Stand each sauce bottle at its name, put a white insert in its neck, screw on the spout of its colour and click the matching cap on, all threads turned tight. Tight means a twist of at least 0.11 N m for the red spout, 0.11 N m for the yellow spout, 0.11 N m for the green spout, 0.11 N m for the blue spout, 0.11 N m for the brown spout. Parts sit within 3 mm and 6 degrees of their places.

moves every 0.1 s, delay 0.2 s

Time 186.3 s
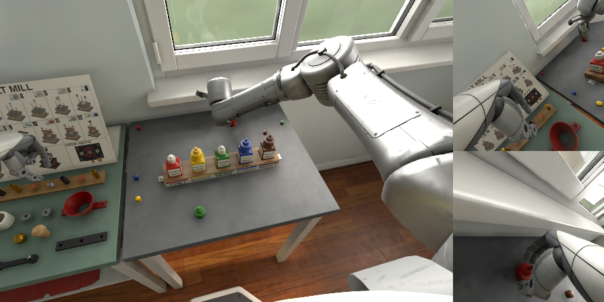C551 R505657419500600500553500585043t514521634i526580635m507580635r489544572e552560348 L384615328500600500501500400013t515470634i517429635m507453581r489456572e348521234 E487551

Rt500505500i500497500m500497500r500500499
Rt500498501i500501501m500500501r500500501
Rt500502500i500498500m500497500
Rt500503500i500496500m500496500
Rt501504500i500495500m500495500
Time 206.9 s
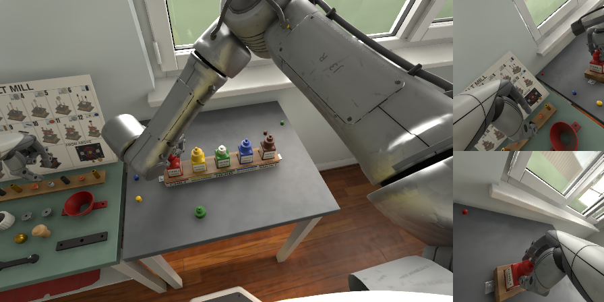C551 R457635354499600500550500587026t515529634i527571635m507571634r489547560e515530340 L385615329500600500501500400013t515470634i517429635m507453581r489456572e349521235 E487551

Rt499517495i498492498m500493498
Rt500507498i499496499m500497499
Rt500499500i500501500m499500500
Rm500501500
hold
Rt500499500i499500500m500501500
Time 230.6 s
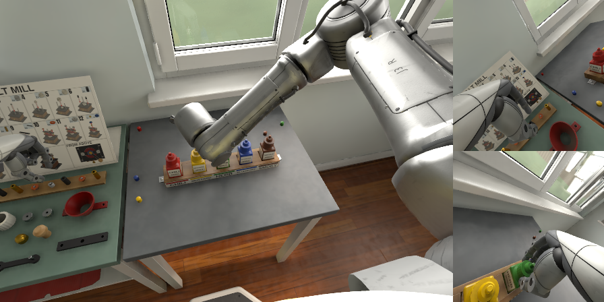C551 R496637363500600501564500577026t515527634i526569635m507569635r489546561e555539349 L384616329500600500502500400013t515470634i517429635m507453581r489456572e348521235 E487551

R503488500 L537525501500495500500
R503474500m500501500 L543529501500494500500
R504459501500499500500t500500499i500501500m500501500e508468496 L546531501500494500500
R509452501500496500500t500498500i500503500m500504500 L547531500500494500500
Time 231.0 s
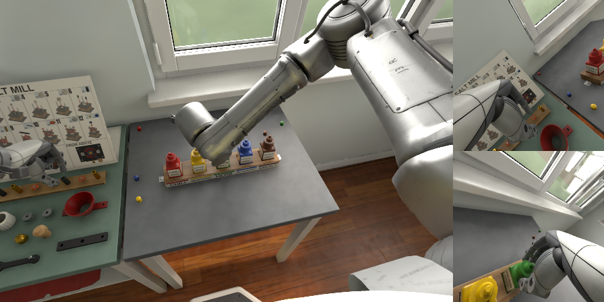C551 R497634363500600500564500577030t514525634i527571635m507570635r489546561e556536349 L395623329500600500506500400013t515470634i517429635m507453581r489456572e348529247 E487551

R519456506500490500500t499495500i500508500m500508500r500498505 L546531500500494500500e513534550
R530465510500485500500i499507500m500508500r500499506 L546530501500494500500e517534551
R537477513499482500500t500499500i499505500r500499507 L546531501500494500500e522538550
R538483514500481500500r500499506 L543530501500495500500e524540543
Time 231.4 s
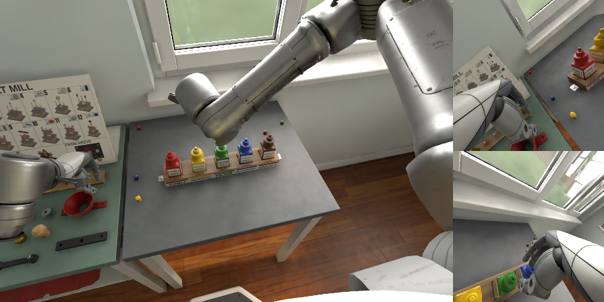C551 R502616365500600501557500582038t514522634i527576635m507576635r489545563e569521346 L414636330500600500515500401013t515470634i517429635m507453581r489456572e353542266 E487551

R539486513500481500500 L532528500500496500500e521535532
R538484513500481500500r500499503 L520523500e516525521
R538486512500481500500 L509515499501499500500e509517510
R537486513501481500500
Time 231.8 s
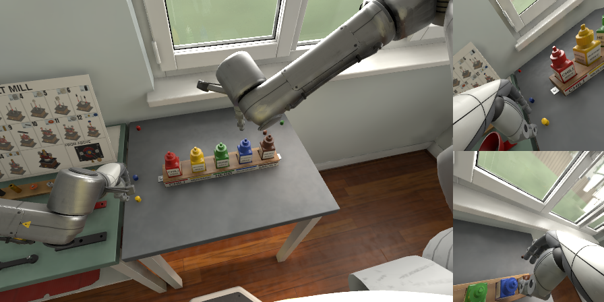C551 R517609370500600500533500594041t514522634i526579635m507580635r489543570e590516337 L428648330500600499522499402013t515470634i517429635m507453581r489456572e360556279 E487551

R537486513501481500500
R537486513500481500500
R535487512500483500500e537495469 L500499499
R530489511500485500500e528495474
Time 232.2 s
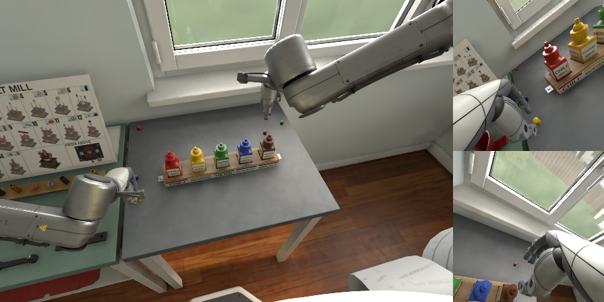C551 R532603376500600500506500600041t514522634i526579635m507580635r489543571e611515325 L429650330501600500522500403013t515470634i517429635m507453581r489456572e361557280 E487551

R517492506500491500500
R506497502
hold
R499499499
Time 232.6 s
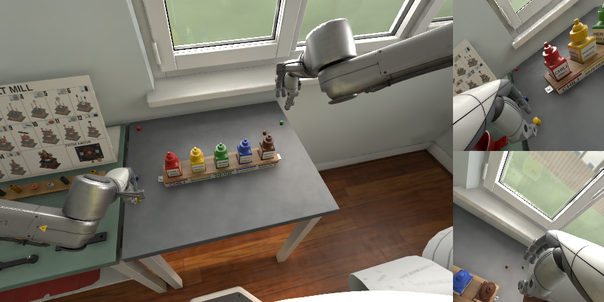C551 R541600380500600500488500599041t514522634i526579635m507580635r489543571e618514317 L429651330500600500522500403013t515470634i517429635m507453581r489456572e361558280 E487551

hold
hold
hold
R499499498 L499499499
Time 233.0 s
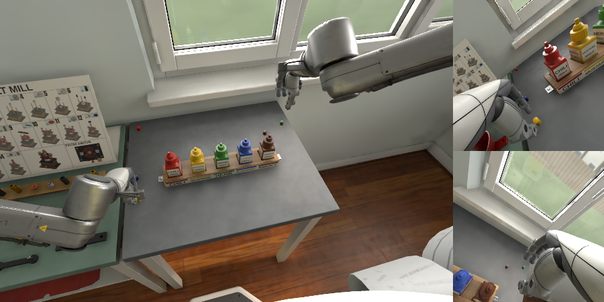C551 R542600380500600500489500599041t514522634i526579635m507580635r489543571e619514317 L429651330501600500522500403013t515470634i517429635m507453581r489456572e361558280 E487551

hold
L499499499
hold
hold
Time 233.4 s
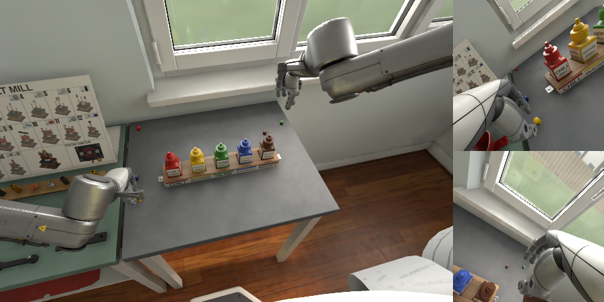C551 R541600380500600500489500599041t514522634i526579635m507580635r489543571e618514317 L429650330500600500522500403013t515470634i517429635m507453581r489456572e361557280 E487551

L499507502
L499515504500500501500
L499517503
L499513501t501498500i500501500
L500509499
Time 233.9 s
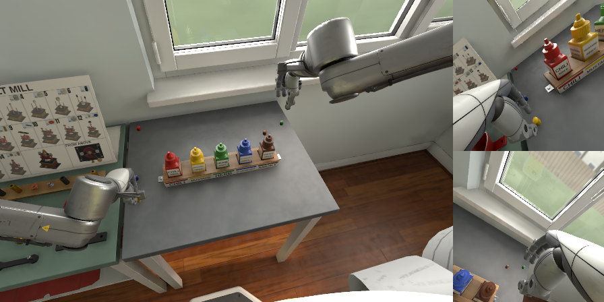C551 R541600380500600500489500599041t514522634i526579635m507580635r489543571e618514317 L429654331500600500522500403013t515470634i517429635m507453581r489456572e362561281 E487551

L500506498t501493499i501506499m500500498r500500498
Lt500499500i500502500m499500500r500501500
Lt500496499i500504499m500500499r500500499
L500499500t500502500i499499500m500500501r500500501
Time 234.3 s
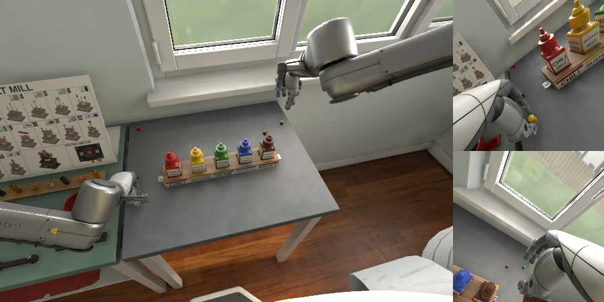C551 R541600380500600500489500599041t514522634i526579635m507580635r489543571e618514317 L429658331500600500522500403007t516466634i517432635m507453580r489456571e362563281 E487551

Lt500498500i500502500
Lt500498501i500502501
hold
Lt500496500i500504500
Lt500499500i500502500
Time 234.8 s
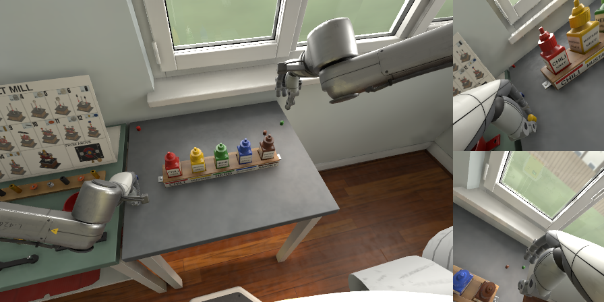C551 R541600380500600500489500599041t514522634i526579635m507580635r489543571e618514317 L429658332500600500522500403004t516464635i517434636m507453580r489456572e362563281 E487551

Lt501494498i501506498m500500499r500500499
Lt501488496i502511496m500500496r500500497
Lt501485495i502514495
Lt501486495m500500496r500500497
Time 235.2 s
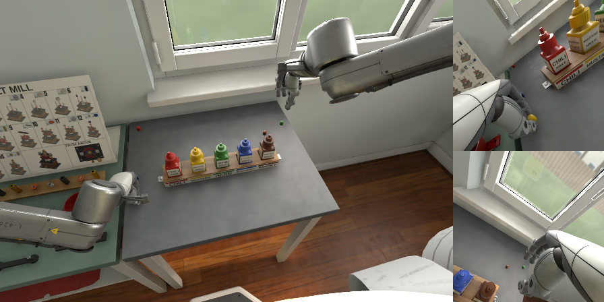C551 R541600380500600500489500599041t514522634i526579635m507580635r489543571e618514317 L429658332500600500522500403002t516462634i517436635m507453579r489456570e362563281 E487551

Lt501486495m500500497r500500497
Lt501486496m500500497r500500497
Lt501487496m500500497r500500497
Lt501487496m500500497r500499497
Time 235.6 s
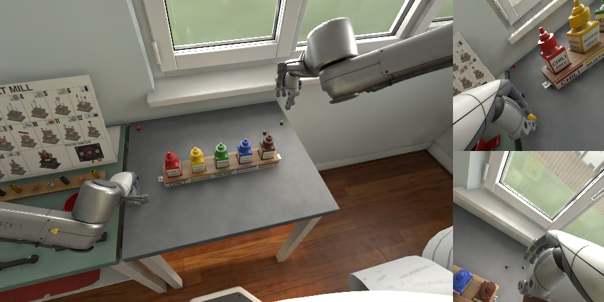C551 R541600380500600500489500599041t514522634i526579635m507580635r489543571e618514317 L429658332500600500522500403001t517462634i517436635m507453575r489456566e362563281 E487551

L500492499t501486495m500500497r500499497e500491503
L500479499t501486495m500500497r500499497
L500464499t501486496m500500497r500499497
L501452500t501487496m500500497e495467498
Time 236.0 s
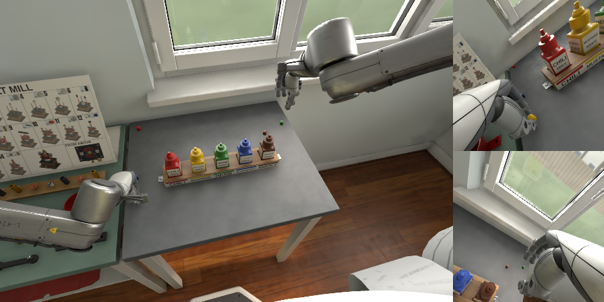C551 R541600380500600500489500599041t514522634i526579635m507580635r489543571e618514317 L429655332500600500522500403001t517462634i517436635m507452571r489455563e362560281 E487551

L506447502t501487496m500499498r500499499e498462502
L514447507t501486495r500499499e505462510
L524456513t501486495e513470520
L534466519t501486495e526478532
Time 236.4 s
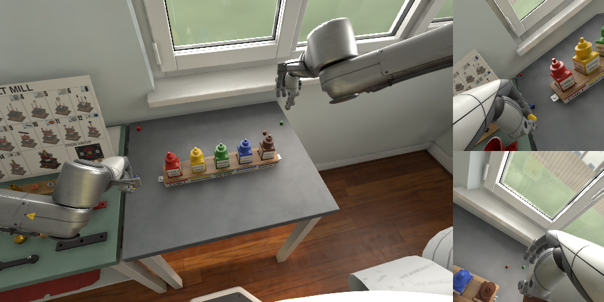C551 R541600380500600500489500599041t514522634i526579635m507580635r489543571e618514317 L431635333500600501522501403002t517462634i517436635m507452568r489454560e361546282 E487551

L543477524t500487496
L547485526t500487496i502514495
L548490526t500487496e543498540
L548492526t500486495e544497537
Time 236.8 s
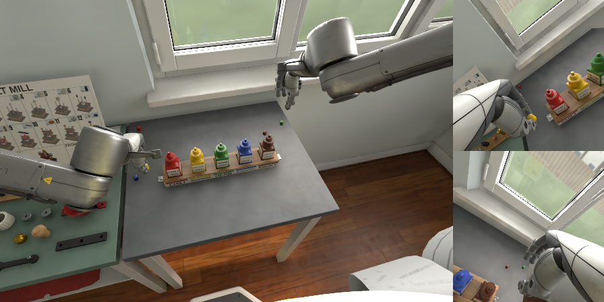C551 R541600380500600500489500599041t514522634i526579635m507580635r489543571e618514317 L447624342500600500522500403002t517462634i517436635m507451568r489454560e373540295 E487551

L547492526t500486495e545498533
L547492526t500486496e544501529
L541495523t500487496e537502523
L529503516t500487496e529506516
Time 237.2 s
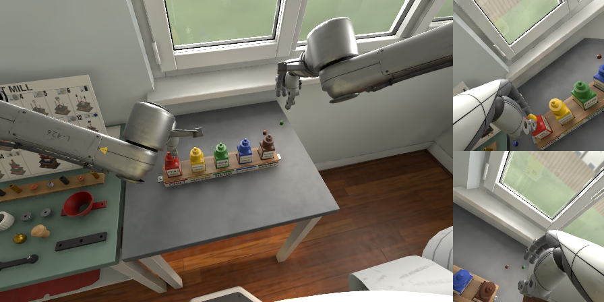C551 R541600380500600500489500599041t514522634i526579635m507580635r489543571e618514317 L466621353499600500522500403002t517462634i517436635m507451568r489454560e391539309 E487551

L516506508t500486495
L505504502t500486495
L500501499t500486495
Lt500487496
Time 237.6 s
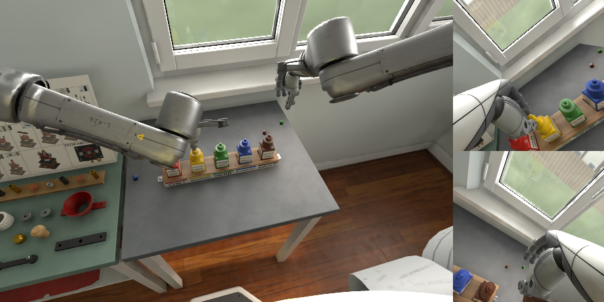C551 R541600380500600500489500599041t514522634i526579635m507580635r489543571e618513317 L475623358499600500522500403002t517462634i517436635m507451568r489454560e399540314 E487551

Lt500487496
Lt500487496
Lt500486496
L499502499t500486496
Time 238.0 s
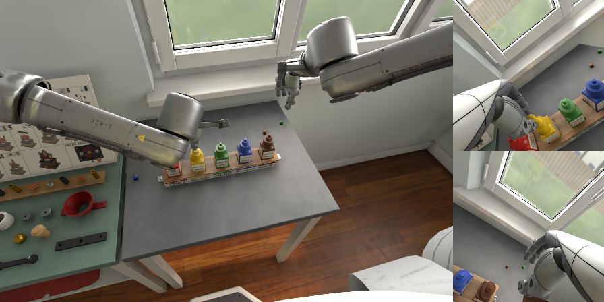C551 R541600380500600500489500599041t514522634i526579635m507580635r489543571e618514317 L475623358500600500522500403002t516462634i517437635m507451568r489454560e399541314 E487551

L499505499t500486495
L499507499t500486495
L499506499t500486495
L499506499t500486496
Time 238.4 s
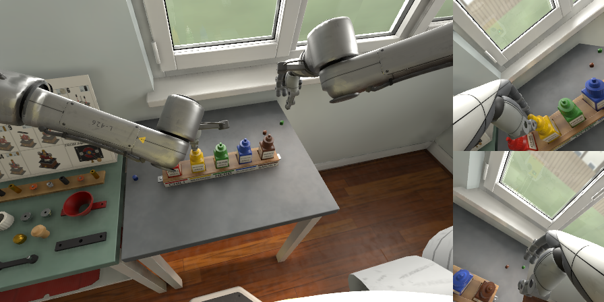C551 R541600380500600500489500599041t514522634i526579635m507580635r489543571e618514317 L475625358500600500522500403002t517462634i517436635m507451568r489454560e399542314 E487551

L499506498t500486496
Lt500486495
Lt500486495
L500500499t500487495
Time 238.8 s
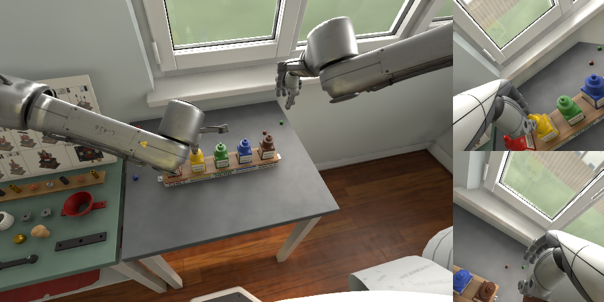C551 R541600380500600500489500599041t514522634i526579635m507580635r489543571e618514317 L475627358500600500522500403002t517462634i517436635m507451568r489454560e399544314 E487551

Lt500487496
Lt500490497i502510497
L499501499t500496499i501503499
Lt500499500i500499500
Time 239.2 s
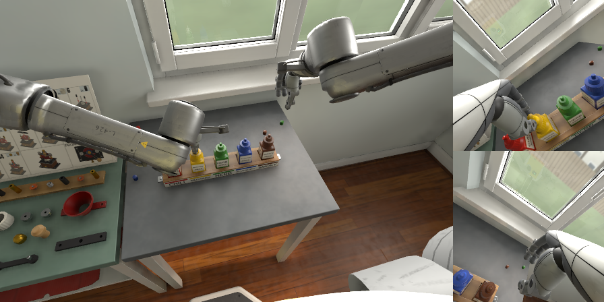C551 R541600380500600500489500599041t514522634i526579635m507580635r489543571e618514317 L475627358500600500522500403002t517462634i517437635m507451568r489454560e399544314 E487551

Lt500501500
Li499499500
Lt500501500
Lt500503500i500497500
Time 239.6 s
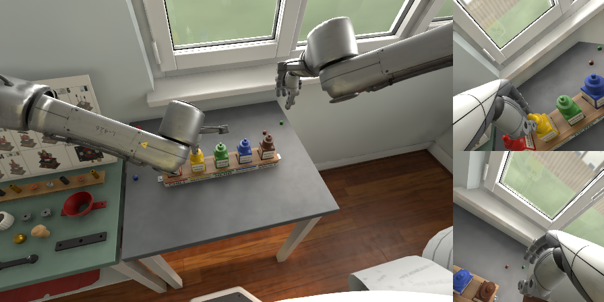C551 R541600380500600500489500599041t514522634i526579635m507580635r489543571e618514317 L475628358500600500522500403005t516463634i517435635m507451568r489454560e399545314 E487551

Li500497500
L500497499t500503500m500500501r500501501
L500493499m500502504r500502505
L500488500m500501504r500501507
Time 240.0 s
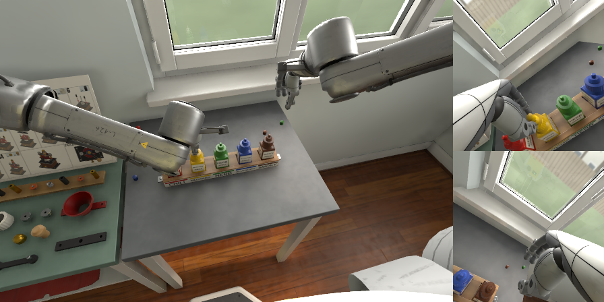C551 R541600380500600500489500599041t514522634i526579635m507580635r489543571e618513317 L475627358500600500522500403009t516466634i517432635m507451568r489454560e399545314 E487551

L500486500t500501500m500501508r500500507
L500488500t501498500i500502500m499500509r500501507
L500493499t501495500i500504500
L499496499i500505500
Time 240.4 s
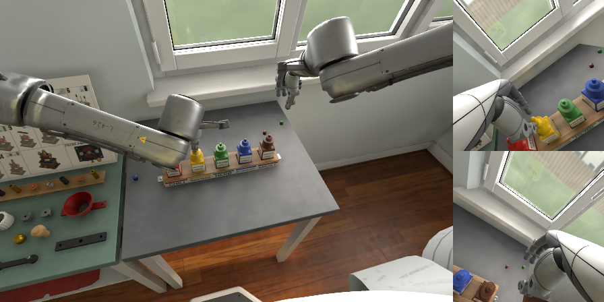C551 R541600380500600500489500599041t514522634i526579635m507580635r489543571e618514317 L475623359500600500522500403009t516467634i517431635m507453577r489455569e399542314 E487551

L499499499i500505500
Lt500496500i500505500
L500501498i501505500
L500501498t501496500i501505500e502499501
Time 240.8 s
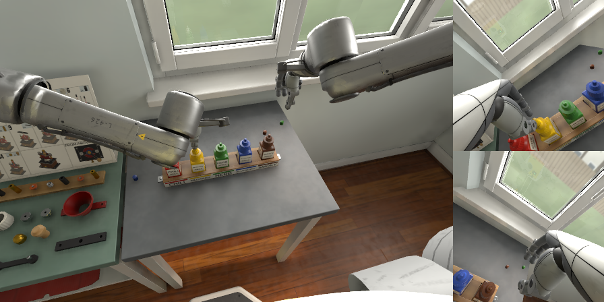C551 R541600380500600500489500599041t514522634i526579635m507580635r489543571e618513317 L475622359500600500522500403000t517462634i517437636m506453580r489456571e399541314 E487551

L499502498t501496500i501505500
L499501499i500505500
L499501499t500496500
L499502499t500498500i500504499
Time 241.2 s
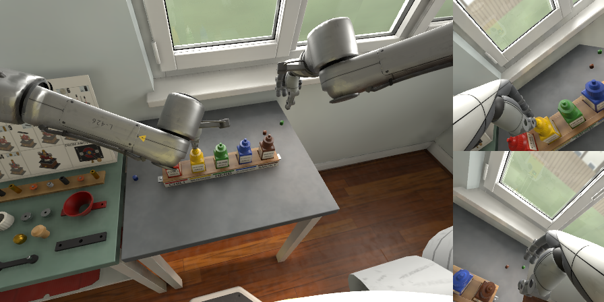C551 R541600380500600500489500599041t514522634i526579635m507580635r489543571e618514317 L475623358500600500522500403000t517457634i518443636m506453580r489456571e399541314 E487551

L499504499t502486495i503515494m500500498r500500498
L499507499t504470486i506529485m500500496r500500497
L499510498t506459477i509540475r500500497
L499513498t505460477m501500497r500500497
